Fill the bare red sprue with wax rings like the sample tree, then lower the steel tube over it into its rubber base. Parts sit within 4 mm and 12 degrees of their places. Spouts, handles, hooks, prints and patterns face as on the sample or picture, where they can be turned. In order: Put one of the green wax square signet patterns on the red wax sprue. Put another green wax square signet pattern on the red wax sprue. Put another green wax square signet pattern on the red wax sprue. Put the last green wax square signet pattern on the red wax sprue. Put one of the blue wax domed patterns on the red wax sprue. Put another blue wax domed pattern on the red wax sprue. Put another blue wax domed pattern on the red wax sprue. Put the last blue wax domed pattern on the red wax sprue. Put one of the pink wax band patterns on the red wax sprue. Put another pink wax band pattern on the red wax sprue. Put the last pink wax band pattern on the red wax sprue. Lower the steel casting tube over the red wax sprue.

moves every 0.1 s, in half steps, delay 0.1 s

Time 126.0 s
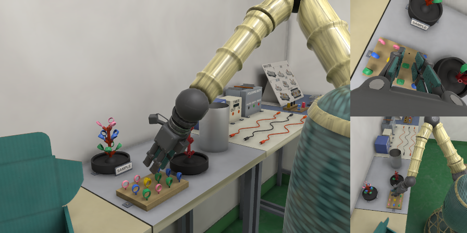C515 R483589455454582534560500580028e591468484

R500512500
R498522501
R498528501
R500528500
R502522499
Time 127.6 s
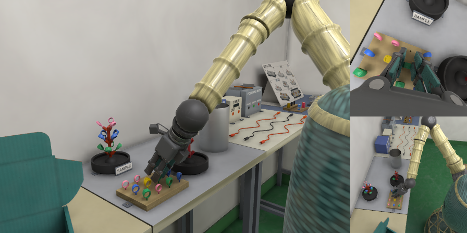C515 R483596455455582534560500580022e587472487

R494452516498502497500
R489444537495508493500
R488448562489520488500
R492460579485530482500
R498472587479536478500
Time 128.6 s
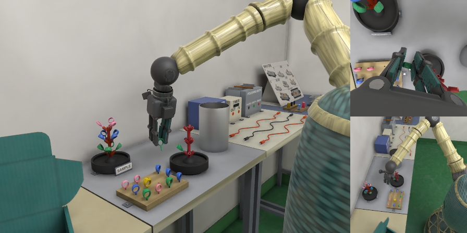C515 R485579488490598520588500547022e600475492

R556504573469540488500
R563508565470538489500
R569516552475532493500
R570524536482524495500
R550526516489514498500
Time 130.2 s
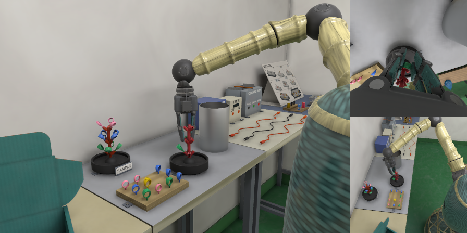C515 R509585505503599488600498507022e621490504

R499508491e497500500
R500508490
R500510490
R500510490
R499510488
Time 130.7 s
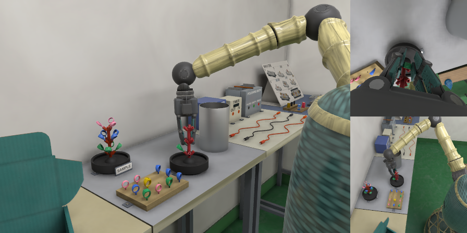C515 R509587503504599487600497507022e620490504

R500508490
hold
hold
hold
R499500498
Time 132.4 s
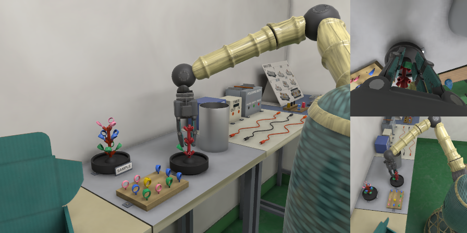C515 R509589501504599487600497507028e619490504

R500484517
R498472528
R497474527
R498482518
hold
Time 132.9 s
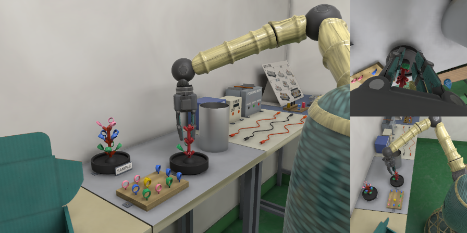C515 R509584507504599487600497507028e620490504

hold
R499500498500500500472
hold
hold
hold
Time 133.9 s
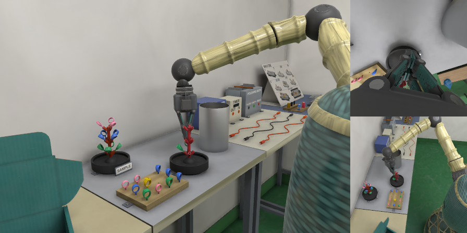C515 R509585506504599487600497507000e620490504

R501512492
R500510493
hold
hold
R500504497500500500522
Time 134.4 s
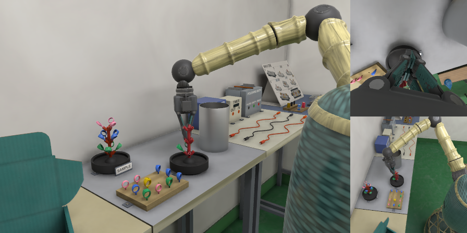C515 R509585506503599487600497507000e620490504

R500492503
R495478506503498500500
R474456498508490501500
R454440483516482501500
R442444460526470506500
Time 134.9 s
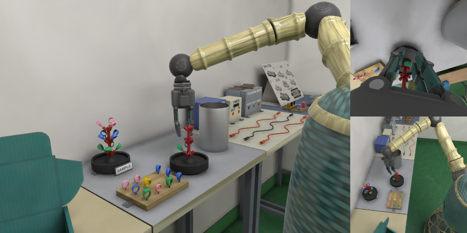C515 R505579506503600491599498512028e619488503

R440454439534458510500
R447468425538454512500
R453478416536454516500
R462490412534452520500
R473500406533452523500e498468470
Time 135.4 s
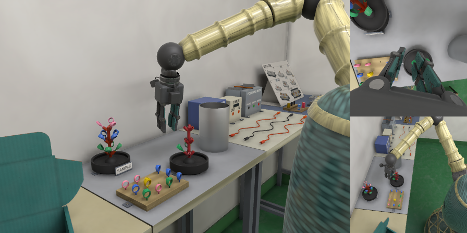C515 R490569488489597522587498549028e609474492

R483510407530452525500
R491520404527454528500
R502532403519464523500
R511544404510474517500
R516556415504486509500
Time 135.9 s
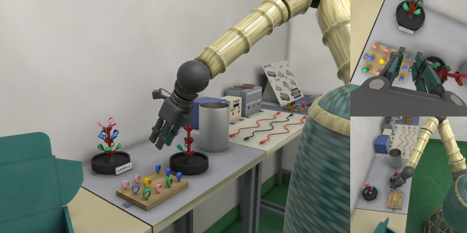C515 R488575462458584535562499579028e607466484

R521562429
R517556451
R510544476
R506526491
hold
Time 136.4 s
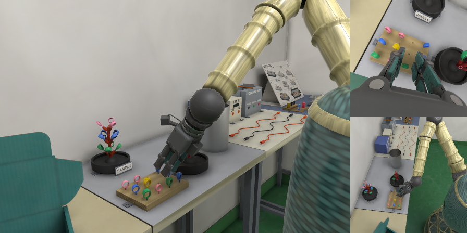C515 R492588448454582534559500581028e595466483

hold
hold
R498510501
R497522502
R498528501
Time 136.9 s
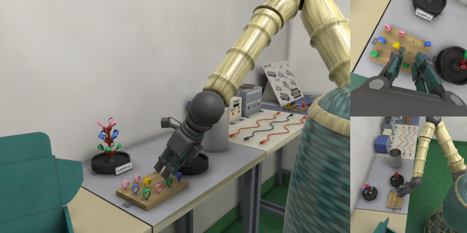C515 R491590448454582533559500581028e594467483

R500526500
R500520500
R500514500
hold
hold
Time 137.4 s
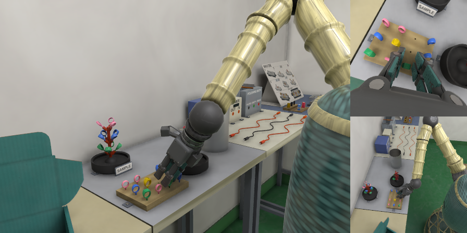C515 R491596448454582533559500581028e589470486

R500500500500500500492
hold
hold
hold
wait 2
R500486497
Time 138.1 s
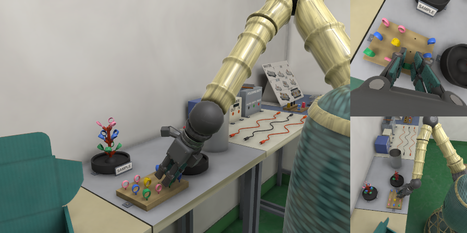C515 R491596448454582533559500581022e589470486

R502468499499496498500
R503450505497482495500e566486500
R505444511496466491500e591490504
R506456515495458489500e585488499
R505472511494454487500e568508513
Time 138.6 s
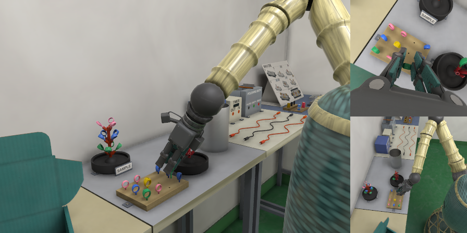C515 R492586450453585523544499590022e602467485

R504480509495452486500e561552552
R508484514497450485500e554576570
R512488516498448484500e539570558
R511488512500448483500
R511490512503442480500
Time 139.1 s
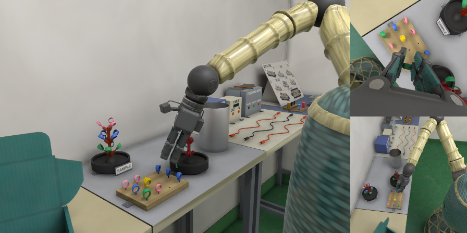C515 R495581453461592500499499600022e618479496

R514492517506436481500
R519494521508430480500
R524494520512426479500
R525496519517422478500
R527498520519420482500
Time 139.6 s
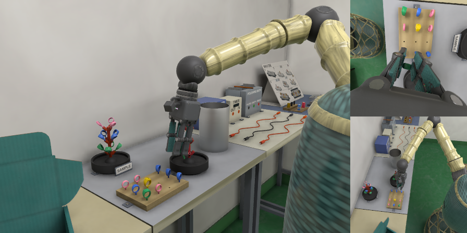C515 R500578458484598490439498579022e619491505

R529502524521420485500
R531506527524422488500
R531512527526424492500
R530520532527426496500
R527526535520440498500
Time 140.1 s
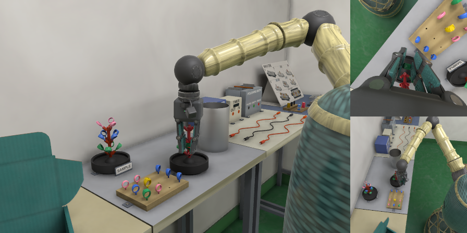C515 R509580466498600505402497517022e617494507

R516530530512464499500
R507526520507482500500
R502514506
R500502500
hold
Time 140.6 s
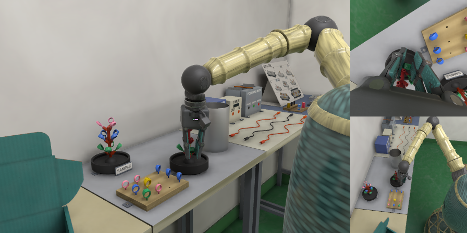C515 R512586471496599513400497492022e621498509

hold
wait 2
R497498507
R494496516502500499500
R495498518
R495502513
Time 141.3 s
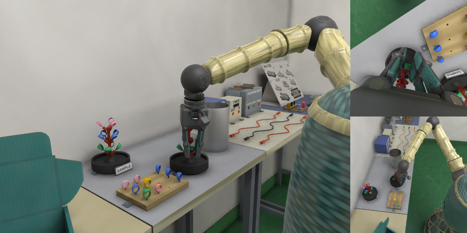C515 R511586473496599513400497492022e621498509

R497504510503502500500
R499506508
R499508508
R500510510
R500512510
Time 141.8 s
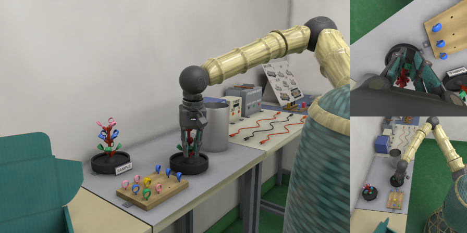C515 R511587476496599515400497493022e621499509

R499512508
R499508506
hold
hold
hold
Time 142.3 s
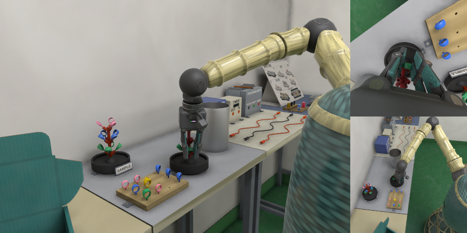C515 R511589478496599514400497493022e621500510

R500500500
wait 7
R500500500500500500506
hold
hold
hold
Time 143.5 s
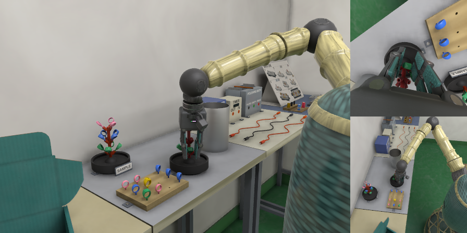C515 R511589478496599514400497493028e621500510

R499496496
R501484484
R502474474
R500476476
R500484483
R500494493
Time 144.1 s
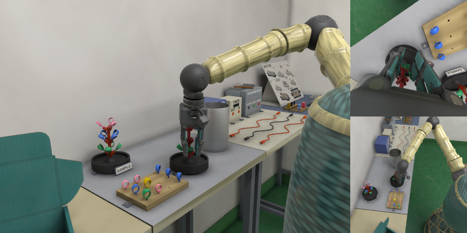C515 R511585474496599515400497493028e621498509

R500498497
R499500498499500498472
hold
R500500500
hold
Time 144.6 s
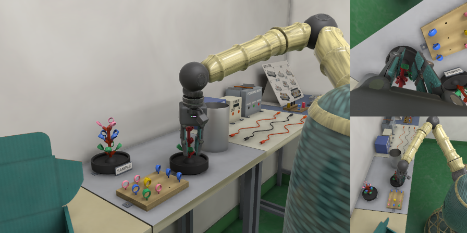C515 R511584473497599514400498493028e620497508

hold
hold
hold
hold
R500500500
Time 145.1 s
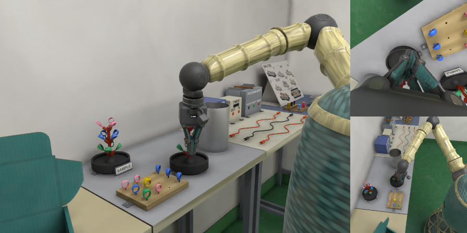C515 R511584473497599514400498493000e620497508

R500504503
R500510507
R499512508
R499510506
hold
hold
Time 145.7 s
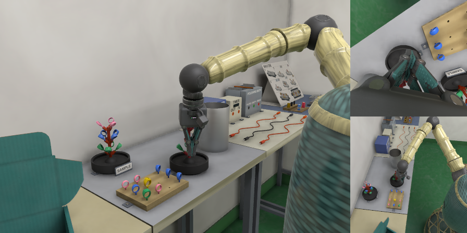C515 R511585474497599514400498493000e620498509

R500504503500500500522
R499494496
R497480485498504501500
R485466464493522500500
R469460446487542499500
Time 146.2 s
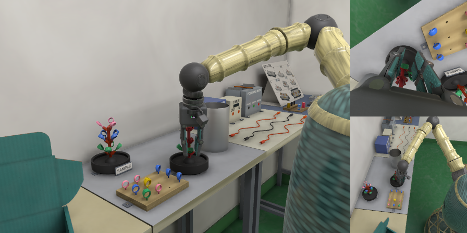C515 R510584473496599514400497494028e620497508

R458470447484560502500
R458482454479574505500
R461490462477580509500
R462494463478580511500
R460496464480580514500
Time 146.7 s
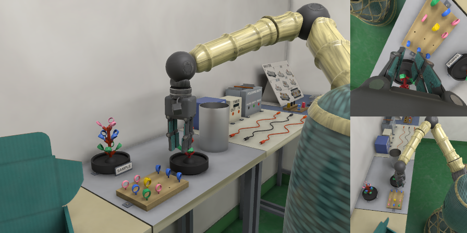C515 R501577460497600499414497550028e610489503

R461498466483582517500
R467500467488582521500
R470502468491580521500
R471502466493574522500
R474502470498570521500
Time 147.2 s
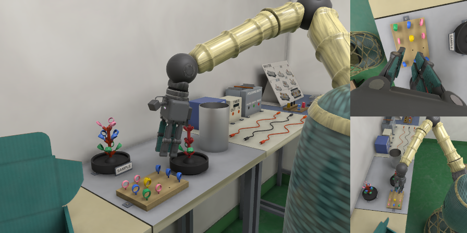C515 R491577451477597495473498596028e608479497

R478504472499564520500
R480506472501560519500e459422414
R482506474504558517500e448422402
R482508474506558515500e435420384
R482510471508558514500
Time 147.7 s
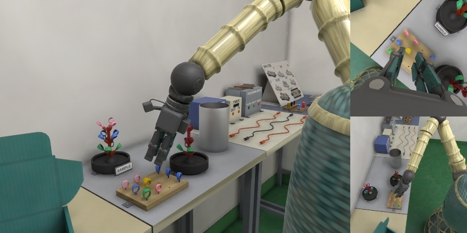C515 R485578443462592514533499595028e598459475

R482510471508558514500e418444377
R479522466509560513500e403478414
R474532460511560512500e384514454
R477538467509544509500e398524474
R486538480506522505500e427518480
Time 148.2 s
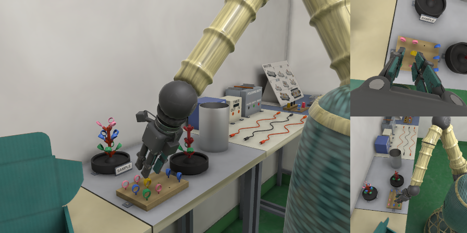C515 R479583434466584542578499563028e573449449

R496526491502508503500e461510486
Re487504495
R500502500
hold
hold
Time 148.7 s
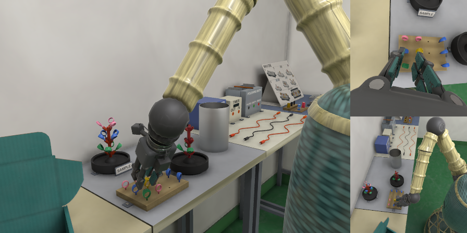C515 R477589431469582548584500555028e563451446

R500508500
R500518500
R500526500
R500528500
R502522499
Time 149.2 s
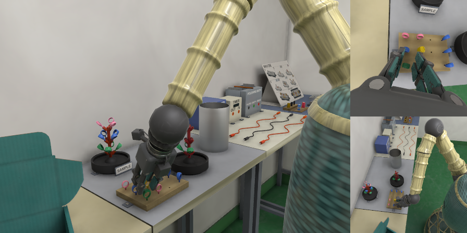C515 R477593431469582547584500555028e560453446

R502514499
R500508500
hold
hold
R500498500500500500492
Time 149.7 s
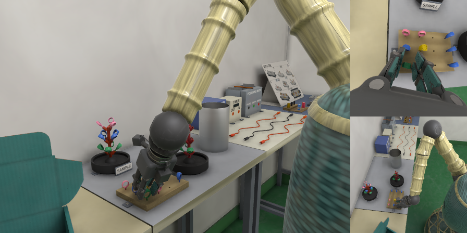C515 R477596431469582547584500555028e557454446

hold
hold
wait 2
R500500497502500499497
hold
R500500500
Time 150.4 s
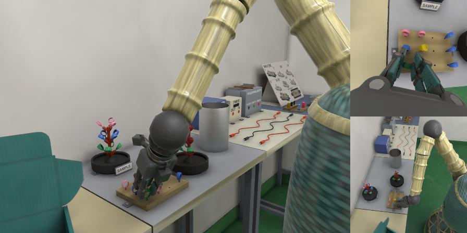C515 R477596431469582548584500555022e557454446

hold
R500498500
R499488498
R500476500
R513456508497504500500
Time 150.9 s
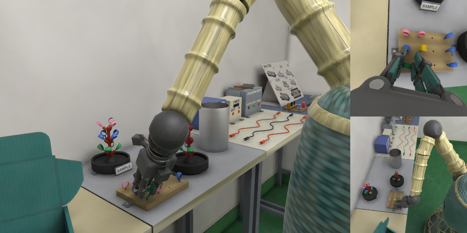C515 R477595431469582548584500555022e557454446

R528440519494512499500
R547440535489530495500
R559452549484548492500
R561464555480562492500
R562474557477570495500
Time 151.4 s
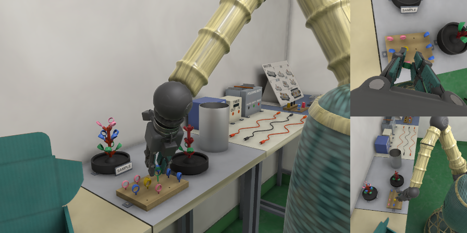C515 R486581439482587547593500536022e575449452

R560480558476572497500
R560484561476572500500
R560488561477572502500
R560492561477572506500
R558494562478572511500
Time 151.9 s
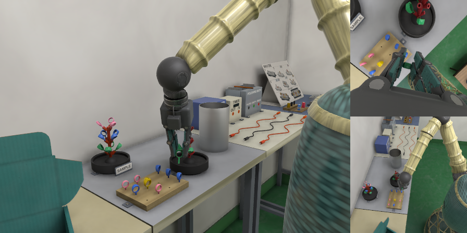C515 R503576454508596528596500471022e594452465

R558496562479572512500
R557500563482572515500
R553504561485572518500e598524524
R551506562488572518500e598522517
R549510566489570520500e592518506
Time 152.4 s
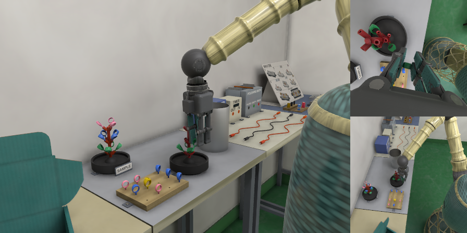C515 R519576471504600503555500417022e620458475

R541520569494562519500e576514503
R535530573497550517500e554514504
R517536559500532510500e520510508
R500536534501514504500e486504508
R493526515
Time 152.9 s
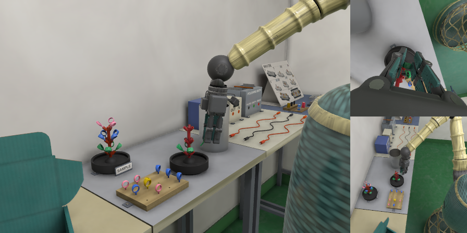C515 R529582489488599498507499400022e638463478

hold
hold
hold
hold
hold
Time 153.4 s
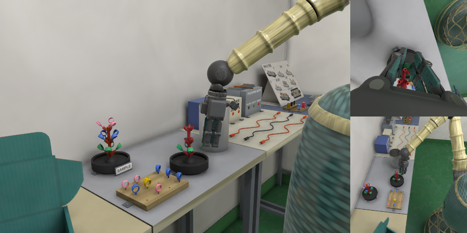C515 R528586491488599499505499400022e636463478

R499498498
hold
hold
R489498495
R483498493501500502500
R481502494
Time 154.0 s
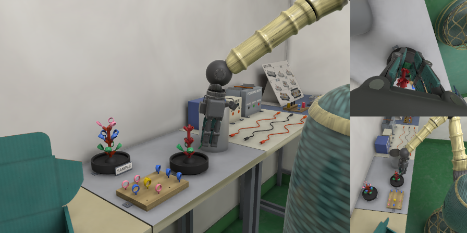C515 R527585491487599499505499400022e634463478

R487504495
R489506498498500501500e486498500
R490508497e486498500
R490508497e484498502
R490510500e482498503
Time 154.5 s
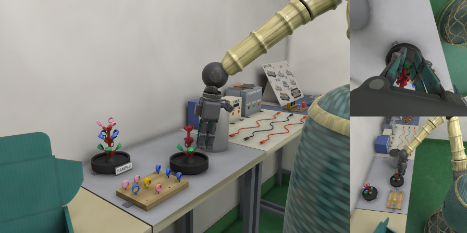C515 R523587490487599498505499400022e630462478

R490510500e483498500
R490510500e484498499
R493508500e488498501
hold
hold
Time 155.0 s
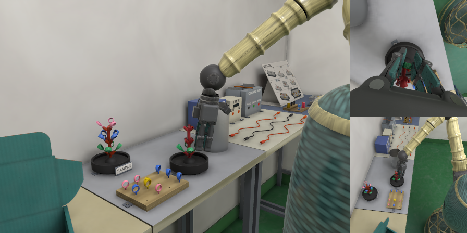C515 R522589490487599498505499400022e626461478

hold
R499500498
hold
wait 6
R499500498500500500506
hold
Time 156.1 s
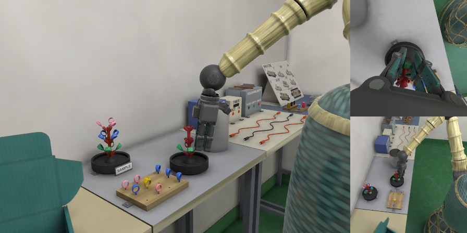C515 R522589490487599499505499400022e626461478

hold
hold
R503496500
R508486501
R517472496500494500500
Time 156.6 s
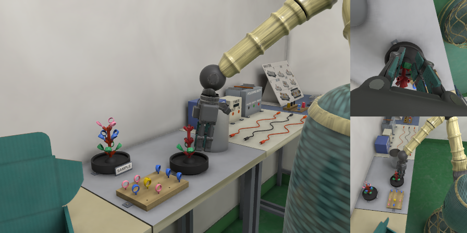C515 R522589490487599498505499400028e626461478

R527458476501478494500
R532454458502458489500
R517464451506438484500
R498476452509424479500
R477486457512418479500
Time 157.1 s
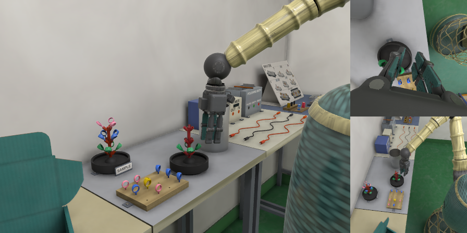C515 R528579483494600498534500406028e635461476

R462492460513418481500
R454498466516418484500
R446502472518418487500
R442502480521418492500
R440504484523418494500
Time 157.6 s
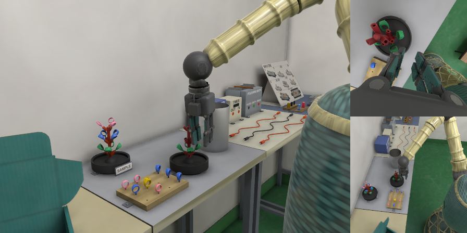C515 R518577473507599514590499457028e617459476

R441506485523418498500
R441508490522418504500e473508507
R443510492522418507500e487514516
R443510496521420509500
R443512496519418513500
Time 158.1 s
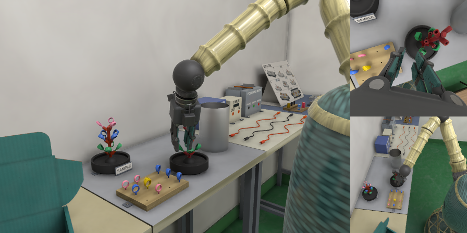C515 R501579470488593535594499533028e605459477

R444514498516418516500
R443520503513422518500
R442530504510432517500
R455536505505456514500
R473534504501480509500
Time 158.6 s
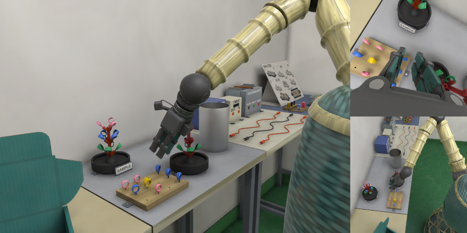C515 R485584470453584527548499588028e607469488

R492520503
hold
R500500500500500500500
hold
R500500500
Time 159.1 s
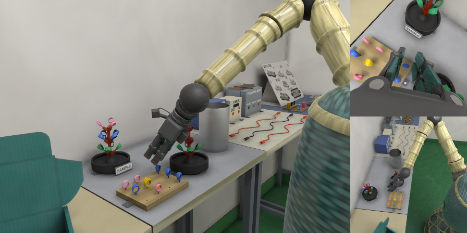C515 R482589470448582523540500592028e605474492

hold
hold
R500500500
R501500502
hold
